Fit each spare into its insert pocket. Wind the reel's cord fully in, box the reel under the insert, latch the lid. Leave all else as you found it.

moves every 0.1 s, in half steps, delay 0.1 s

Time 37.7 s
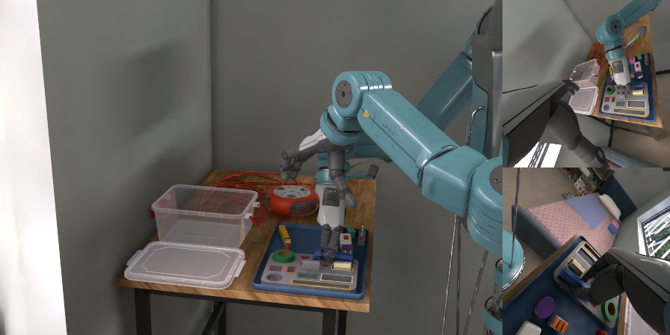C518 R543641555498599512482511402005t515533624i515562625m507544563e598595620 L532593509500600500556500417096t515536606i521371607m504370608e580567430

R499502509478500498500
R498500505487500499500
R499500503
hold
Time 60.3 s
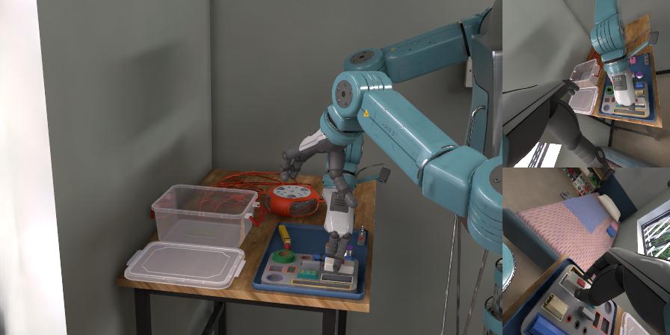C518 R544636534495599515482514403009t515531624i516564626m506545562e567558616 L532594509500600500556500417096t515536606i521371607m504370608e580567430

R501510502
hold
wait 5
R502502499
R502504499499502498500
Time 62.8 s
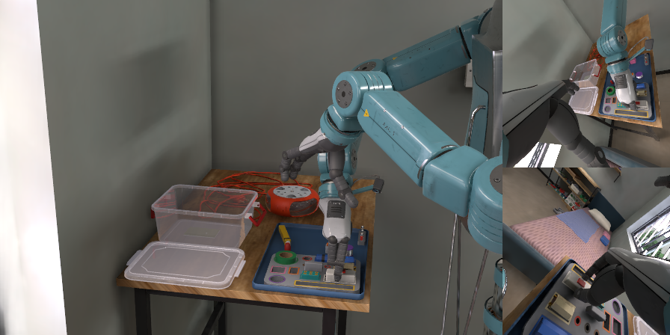C518 R545641535500600498482498402009t516531624i516564626m506545562e571565621 L532593509500600500556500417096t515536606i521371607m504370608e580567430

hold
Rt501508498i501492498
Rt501500500i500499500
Rt500499500i500501500
Rt500498500i500501500
Rt500498500i500502500
Rt500497500i500502500
Rt500495500i500505500m500499504
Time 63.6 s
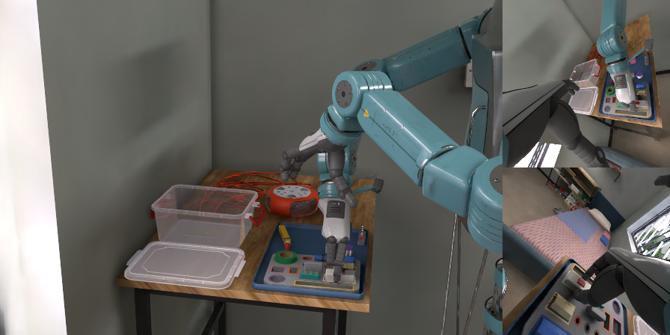C518 R545641535500600498482498402013t516528625i516567626m506545562e571565621 L532593509500600500556500417096t515536606i521371607m504370608e580567430

Rt500496500i500503500m500499506
Rm500500507
Rm500500506
Rm500500506
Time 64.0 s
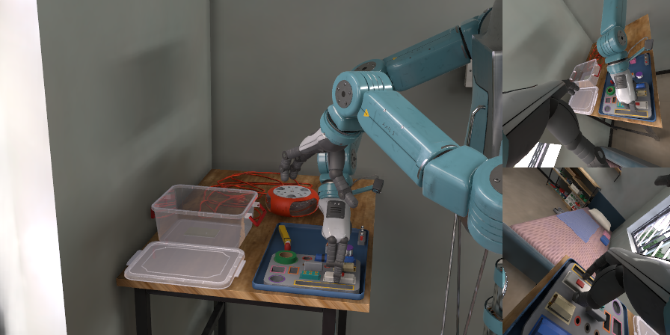C518 R545641535501600498482498402018t515524625i516570626m506544569e571565621 L532593509500600500556500417096t515536606i521371607m504370608e580567430

Rm500499504
Rm500500502
Rm500500501
R500488500
R500468500i499499499
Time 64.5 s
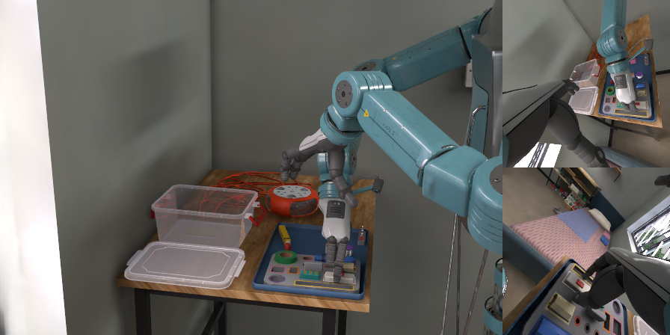C518 R545641535501600498482498402018t515524625i516570626m506543574e571565621 L532593509500600500556500417096t515536606i521371607m504370608e580567430

R503458514500506500500i499500499e494472528
R510464539500518500500t500499500e505476554
R517478562500528500500i500501500
R520488576500536500500
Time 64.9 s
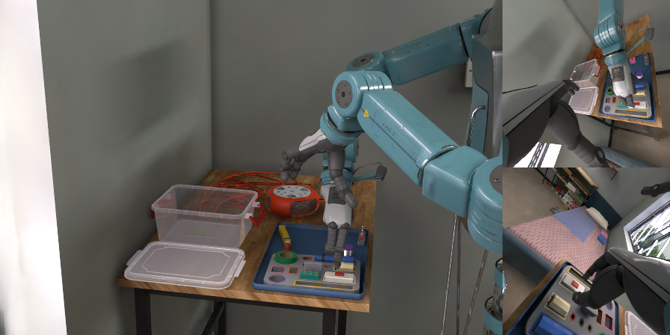C518 R546634538500600498476498403018t515524625i515570625m506544574e571561627 L532594509500600500556500417096t515536606i521371607m504370608e580567430

R523496581500538500500
R522500584500540500500
R521504578500536500500
R519512568500532500500
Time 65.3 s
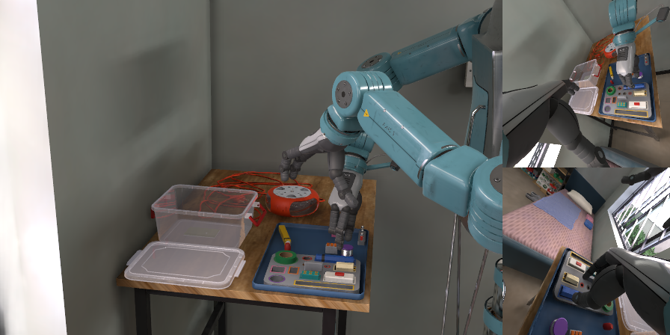C518 R550633555499600498451498413019t515523625i515570625m506544574e582565644 L532593509500600500556500417096t515536606i521371607m504370608e580567430

R515516552501524502500
R508516536501516502500
R504510520500510500500
hold
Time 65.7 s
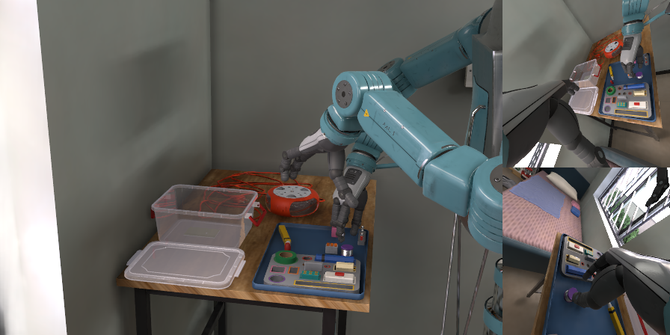C518 R553635567498600498436497424019t515523625i515570625m506544574e592569653 L532593509500600500556500417096t515536606i521371607m504370608e580567430

R501502502
hold
hold
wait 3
R502508499502500499500
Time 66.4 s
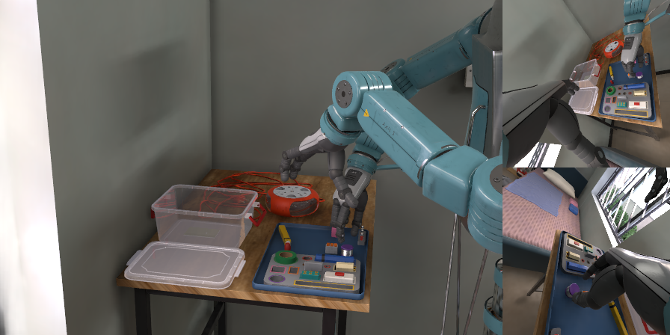C518 R554636568498600498434498425019t515523625i515570625m506544574e593570654 L532593509500600500556500417096t515536606i521371607m504370608e580567430

R504518498
R502524499
R500524500
R500522500e498504496
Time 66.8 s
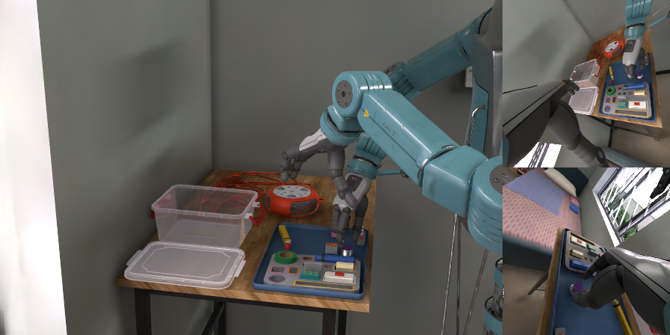C518 R554640568499600499434498425019t515523625i515570625m506544574e593571653 L532593509500600500556500417096t515536606i521371607m504370608e580567430

R500518500
R500508500
hold
hold
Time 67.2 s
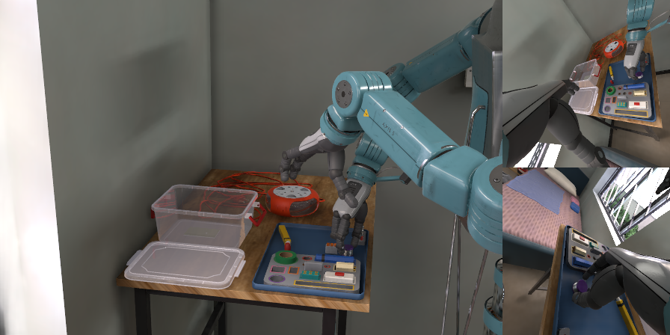C518 R554643567499600499434498425019t515523625i515570625m506544574e593572652 L532593509500600500556500417096t515536606i521371607m504370608e580567430

Rt500504500i500498500
Rt500506500i500496500
Ri500496500
Rt500505500i500496500
Rt500505500i500496500
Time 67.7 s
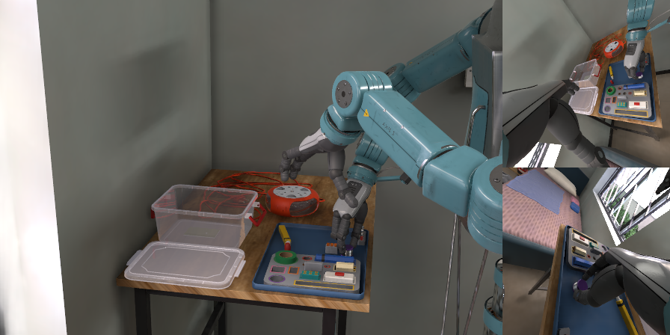C518 R554642568499600499434498425012t515528625i515567625m506544574e593572652 L532593509500600500556500417096t515536606i521371607m504370608e580567430

Rt500502499i500498499
Rt500506498i501493498m500500498
Rt501511496i502488496m500500497
Rt501513496i502487497m500500497
Rt501513496m500500497
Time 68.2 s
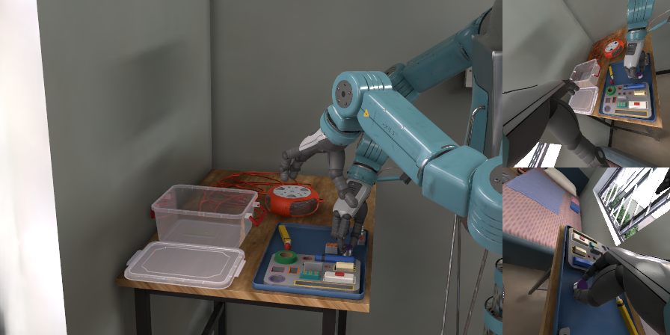C518 R554642568499600499434498425010t516530624i516565625m507544572e593572652 L532593509500600500556500417096t515536606i521371607m504370608e580567430

Rm500500497
Rt501513496i502487496m500500497
Ri502486496m500500497
Rm500500497
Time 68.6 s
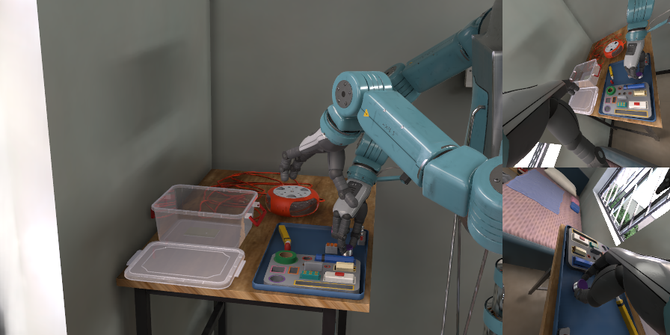C518 R554643568499600499434498425009t516531624i516565625m507544569e593572652 L532593509500600500556500417096t515536606i521371607m504370608e580567430

R500488500t501513496m500500497
R500468500m500500497
R491454495500502500500
R477454481501508497500
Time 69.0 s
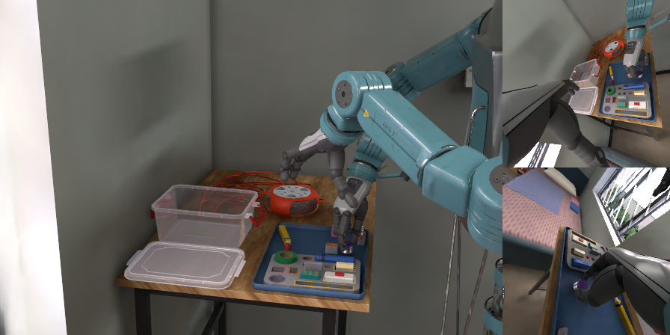C518 R554640568499600499434498425009t516530624i516565625m507544565e593571653 L532594509500600500556500417096t515536606i521371607m504370608e580567430

R458466461504516494500m500501498
R437484442508524492500
R423496428507530491500
R417498424507532491500e442504392
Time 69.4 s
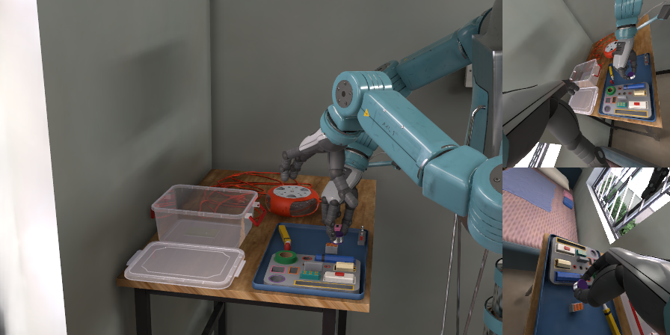C518 R546633561502600502427503432009t516531624i516565625m507545563e585570645 L532593509500600500556500417096t515536606i521371607m504370608e580567430

R417498424508532492500e447496388
R418500426508532492500e458494381
R421500429506530493500e468490381
R428498435506526493500
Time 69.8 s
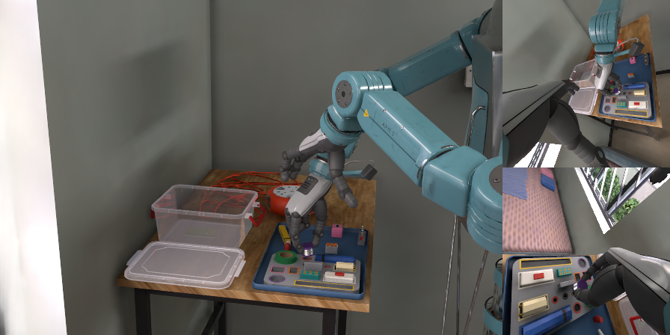C518 R529633545511599505413512451009t516531624i516565625m507545562e574570621 L532594509500600500556500417096t515536606i521371607m504370608e580568430

R442506448505522496500
R457516464504516498500
R475524480502510499500
R488526492
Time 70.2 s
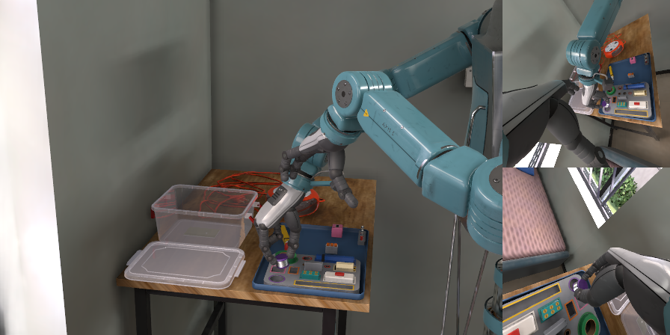C518 R516634534517598507408518466009t516531624i516565625m507545562e571568599 L532593509500600500556500417096t515536606i521371607m504370608e580567430

R497520499
hold
R498502501501500502500
hold
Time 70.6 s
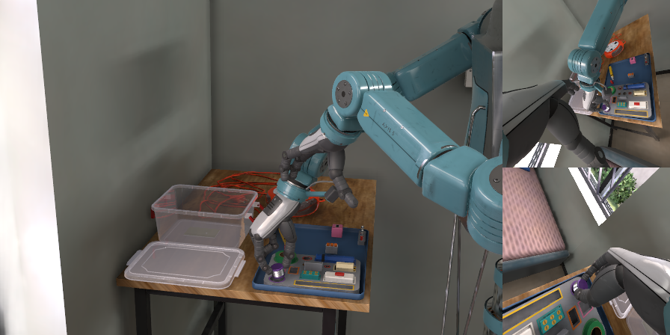C518 R515638533517598507407518468009t516531624i516565625m507545562e572569595 L532593509500600500556500417096t515536606i521371607m504370608e580567430

R500500500
hold
Rt502513496i501486495
hold
hold
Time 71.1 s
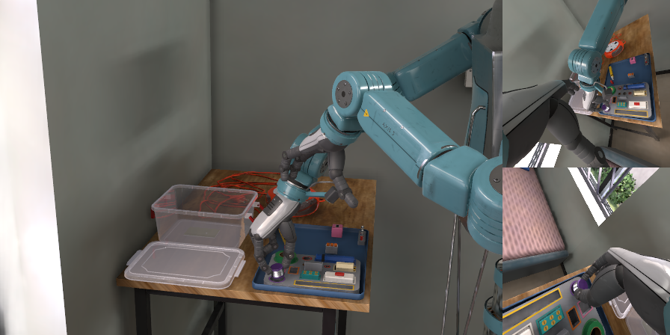C518 R515638533516598507407518468009t516531624i516565625m507545562e572568595 L532593509500600500556500417096t515536606i521371607m504370608e580567430

R499502503498500501500
R500504504496500500500
R500506504
R501506502
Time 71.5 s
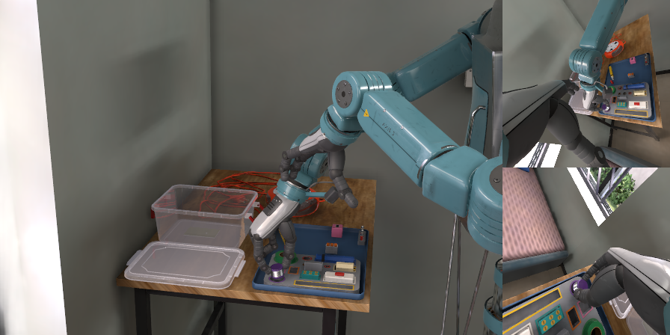C518 R515638533516598506407517468010t517530624i515565625m507545562e572569596 L532593509500600500556500417096t515536606i521371607m504370608e580567430

R500506500
R499506498
R497504499
R497502499
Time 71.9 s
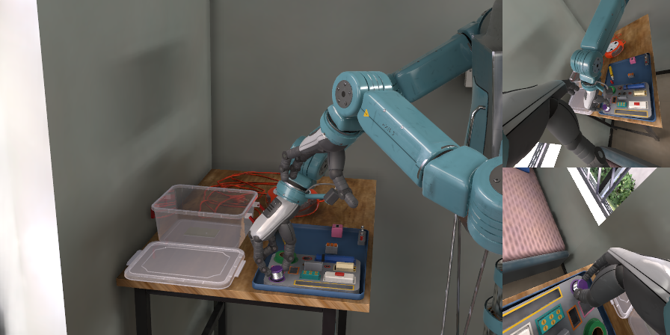C518 R515639534517598505407517468010t517530624i515565625m507545562e572570596 L532593509500600500556500417096t515536606i521371607m504370608e580567430

R497500499499500503500
R497502499498500505500
R503504501497502514500
R506504504494500522500
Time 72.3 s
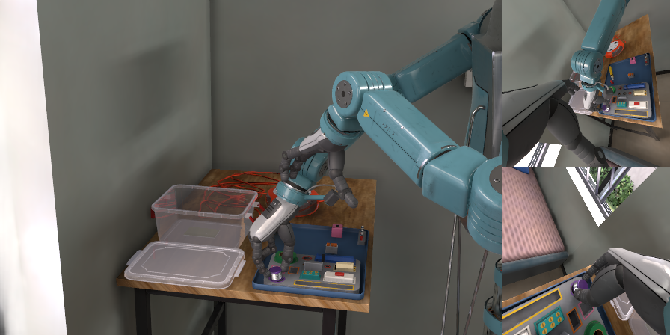C518 R514640533515599504407516468010t517530624i515565625m507545562e573570596 L532593509500600500556500417096t515536606i521371607m504370608e580567430

R508506503492500523500
R508508503492500518500
R507508501496500510500
hold
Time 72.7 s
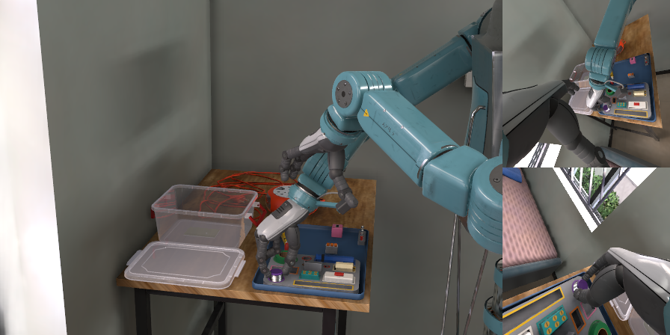C518 R515641534500600500405500468010t517530624i515565625m507545562e575574603 L532593509500600500556500417096t515536606i521371607m504370608e580567430

R502500499
hold
Rt500514496
hold
hold
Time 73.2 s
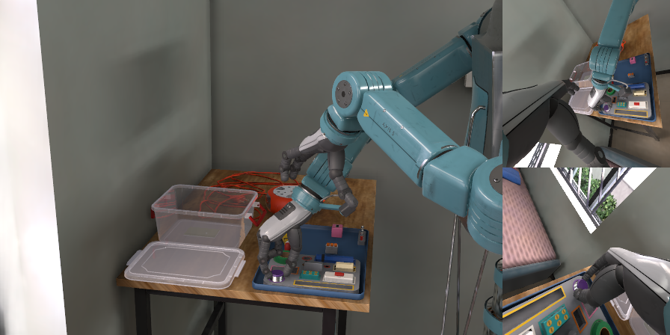C518 R516641534498600499405498468010t517530624i515565625m507545562e575575604 L532594509500600500556500417096t515536606i521371607m504370608e580567430

Rt500507498i501493498
Rt501500500i500499500
Rt500499500i500501500
Rt500498500i500501500
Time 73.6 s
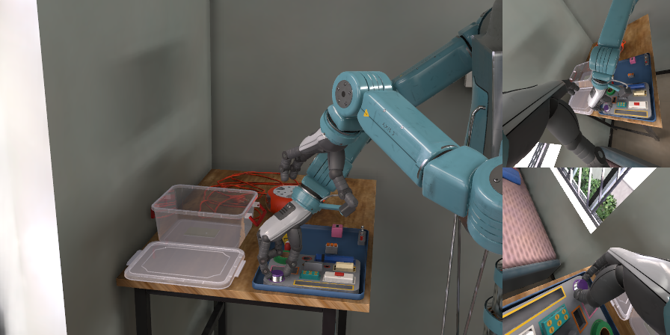C518 R516641534498600499405498468011t516529624i515566625m507545562e575575604 L532593509500600500556500417096t515536606i521371607m504370608e580567430

Rt500498500i500502500
Rt500498500i500502500
hold
Rt500497500m500499503
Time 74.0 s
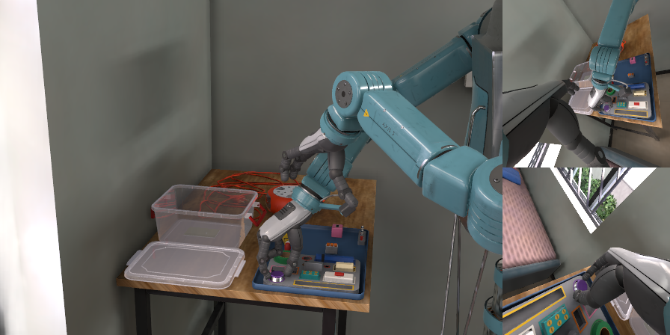C518 R516641534498600499405498468015t516527624i515568625m507545562e575575604 L532593509500600500556500417096t515536606i521371607m504370608e580567430

Ri500501500m500499507
Rt499497500i500501500m500498507
Ri500502500m500499507
Rm500500502
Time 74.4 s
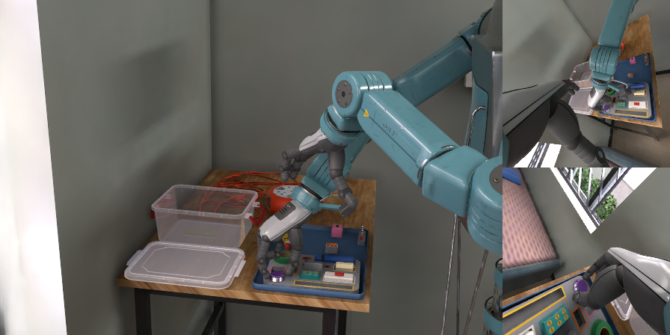C518 R516641534498600499405498468017t516524624i515569625m507543569e575575604 L532593509500600500556500417096t515536606i521371607m504370608e580567430

R500490500m500500502
R500468500m500500502e489484511
R510458513e487482531
R529464534m500500502e496490558
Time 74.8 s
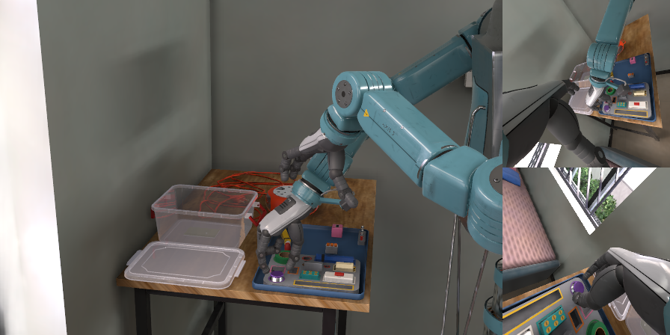C518 R516637534498600499405498468018t515523624i515571625m507543572e574574605 L532593509500600500556500417096t515536606i521371607m504370608e580567430

R549476556m500501502e509502579
R562488572500500500500e519508594
R572496581e530510600
R575500584500500500500e539506599
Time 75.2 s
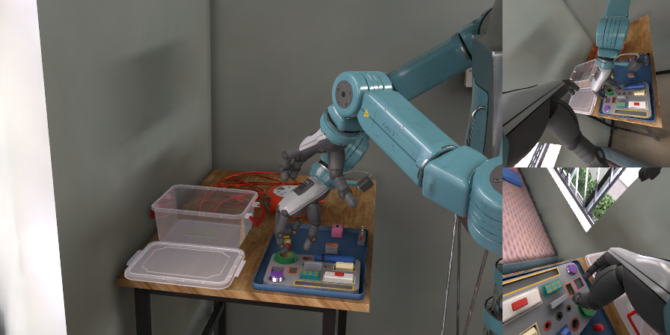C518 R527633546498600499405497468019t515523624i515571625m507543574e576573620 L532594509500600500556500417096t515536606i521371607m504370608e580567430

R576500585t500504500i500496500e543502595
R576500585t500509500i500490500e549500592
R574502586t500502500i500499500m499500500e555496587
R575504584500500500500t500507499i501494499m500500498e563492584
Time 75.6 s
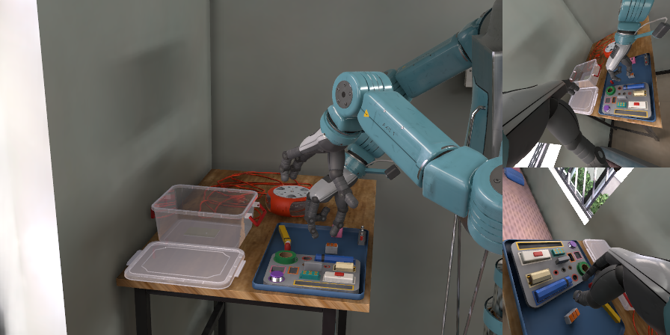C518 R542632564497600499405497468011t515528624i515565625m507543574e585574640 L532594509500600500556500417096t515536606i521371607m504370608e580568430

R573506582t500501500i500498500m499500500e567488578
R569510578t500502501e568486571
R560512568t500502501i500498501m500500501e563486558
R551514555t500501500i500499500e555486544
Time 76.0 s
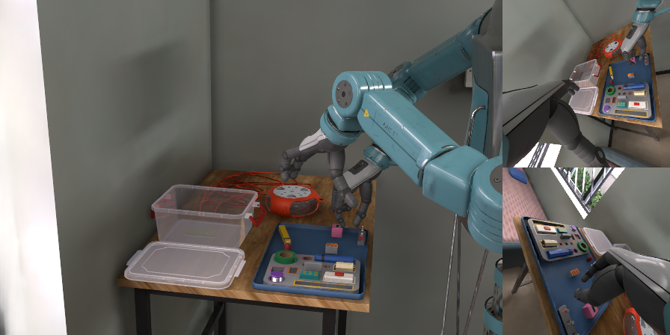C518 R558634580496600499405496468008t515530624i515563625m506543574e599572657 L532594509500600500556500417096t515536606i521371607m504370608e580567430

R536512541t500509498i501491498m500500498e542488533
R525508529t500503499i500498499m500501500e530492520
R513506516t500507498i500494498m500500499e515496511
R505502507501502502500t499497501i499503501m500500501e506498504
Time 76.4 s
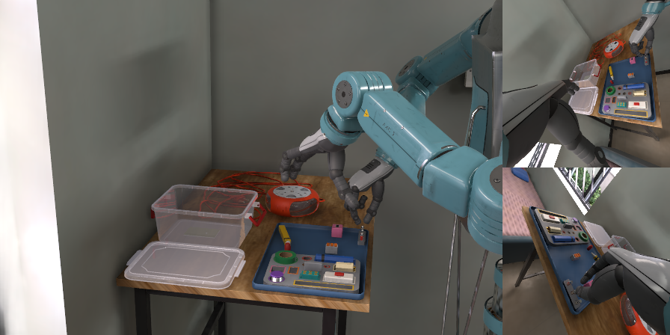C518 R565636588497600499405496468000t515536623i516558624m506544573e609569665 L532594509500600500556500417096t515536606i521371607m504370608e580568430

Rt500501500i500499500
R500500500500500500500t501505499i501495499m500500497
Rt500497501i500502501m500500501
R500500500m500500501
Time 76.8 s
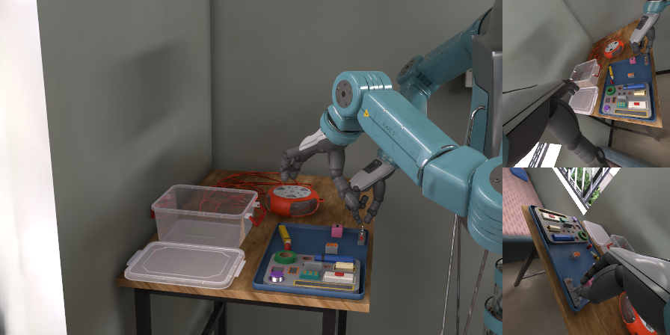C518 R565636589496600499405496469000t516539623i516555624m506544572e610569665 L532593509500600500556500417096t515536606i521371607m504370608e580567430

hold
hold
R500512500
R501526502
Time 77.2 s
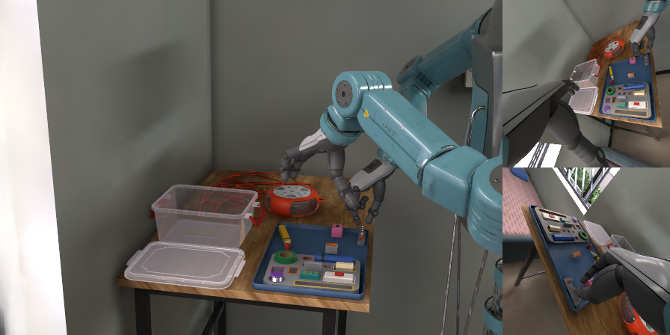C518 R565636588496600499405496469004t515533625i516560625m506544574e610569665 L532593509500600500556500417096t515536606i521371607m504370608e580567430

R501528502
R500522500
R500512500
R500504500
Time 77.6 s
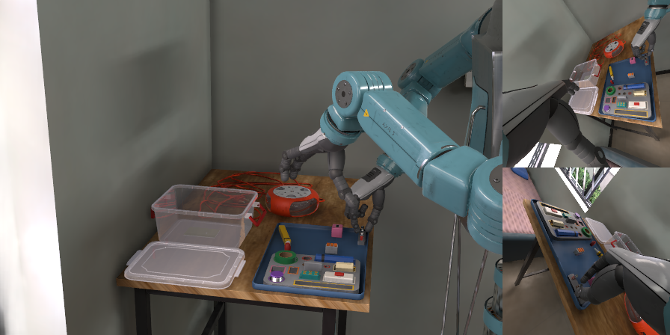C518 R565641589496600499405496468004t515533625i516560625m506544574e610571664 L532593509500600500556500417096t515536606i521371607m504370608e580567430

hold
Rt500504500i500497500
Rt500506500i500495500
Rt500506500i500495500
Rt500506500i501495500
Rt500501500i500497500
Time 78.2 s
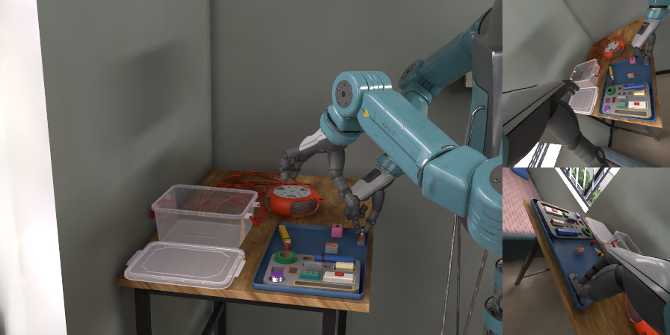C518 R565641589496600499405496469000t515537625i516557626m506544574e611571664 L532593509500600500556500417096t515536606i521371607m504370608e580567430

Rt501505498i501495498m500500499
Rt501507497i501493497m500500497
hold
Rt500509498i501492498m500500497
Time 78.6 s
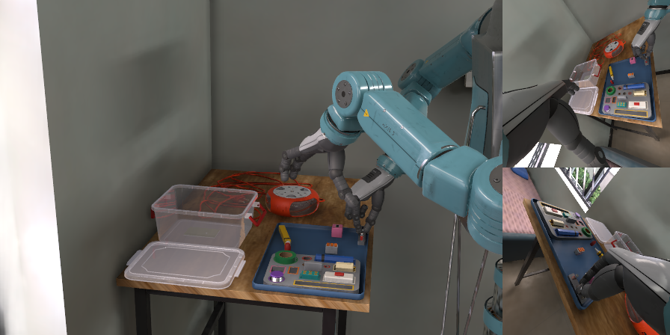C518 R565641589496600499405496469000t515538625i516555626m506544573e611571664 L532593509500600500556500417096t515536606i521371607m504370608e580567430

Rm500500497
R500494500m500500497
R500482500
R499466498t501508497m500500497
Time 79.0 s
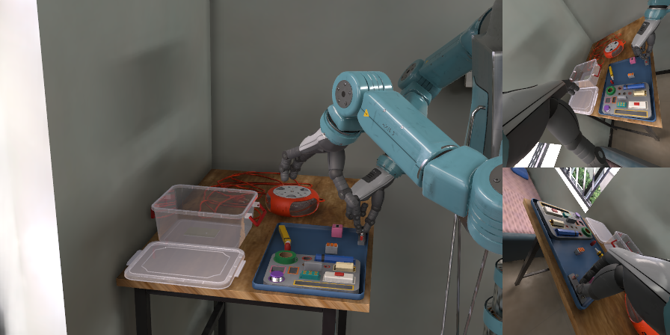C518 R565641589496600499405496469000t515539625i516556626m506544569e611571664 L532593509500600500556500417096t515536606i521371607m504370608e580567430

R498452496501500497500
R483456481502500495500
R458474455504500490500m500501498e429498460
R438490435506500482500e404504434
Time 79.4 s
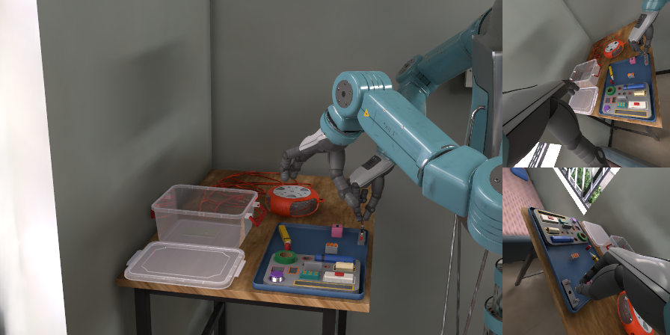C518 R564633587498600499405498469000t515539625i516556626m506544566e608569665 L532593509500600500556500417096t515536606i521371607m504370608e580567430

R428496424507500480500e399502416
R426498420507500480500
R425498418507500480500
R425500418507500480500
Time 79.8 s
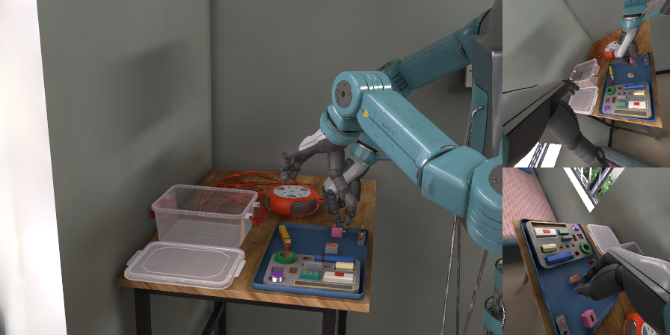C518 R550631573511599504406512469000t515539624i516555626m506545565e588569649 L532593509500600500556500417096t515536606i521371607m504370608e580567430

R426500420507500480500
R434498428506500482500
R442500437505500485500
R454508452504500490500
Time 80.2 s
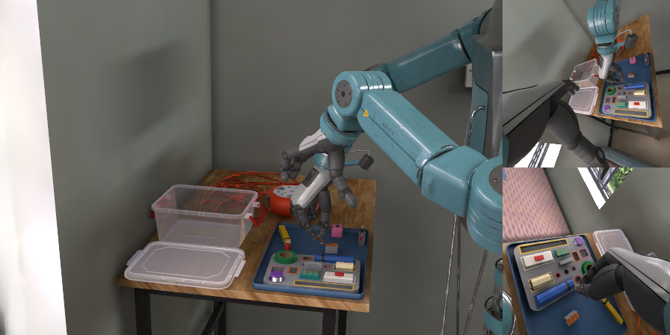C518 R535631556526596509409528470000t515539624i516555626m506545565e574568627 L532594509500600500556500417096t515536606i521371607m504370608e580567430

R470522469502500495500
R485530485e498502468
R496528495500500500500e501504487
R498518501t502507498
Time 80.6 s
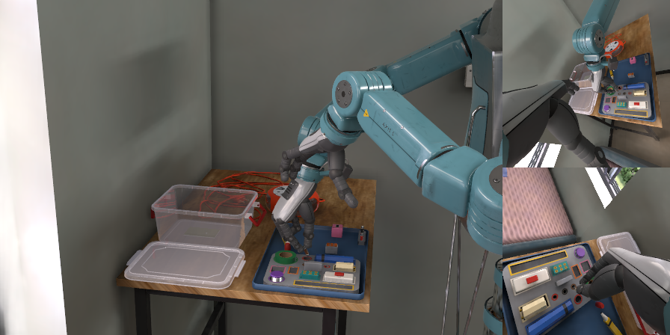C518 R529635549532594511411534470000t515539624i516555626m506545565e571567614 L532593509500600500556500417096t515536606i521371607m504370608e580567430

R501510502
hold
hold
hold
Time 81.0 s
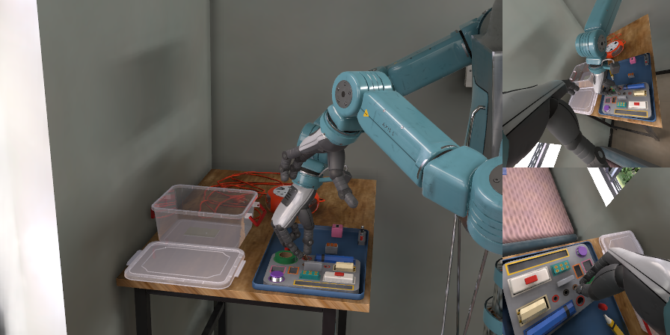C518 R529637549532594511411534470000t515539625i516555626m506545565e571568613 L532593509500600500556500417096t515536606i521371607m504370608e580567430

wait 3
R499502498
R499504498
R499506498
hold
R500504500
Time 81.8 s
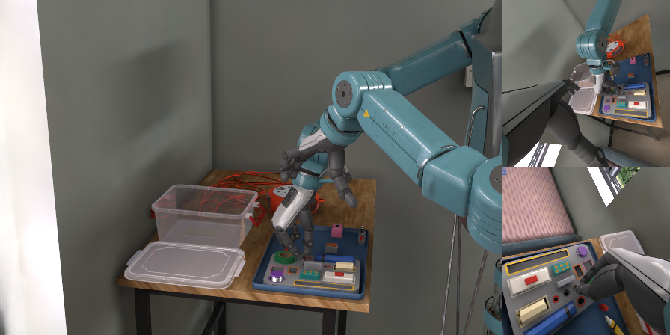C518 R528638549532594511411534470000t515539625i516555626m506545565e571568613 L532593509500600500556500417096t515536606i521371607m504370608e580567430

R500504500
R498504501
R496502500
hold
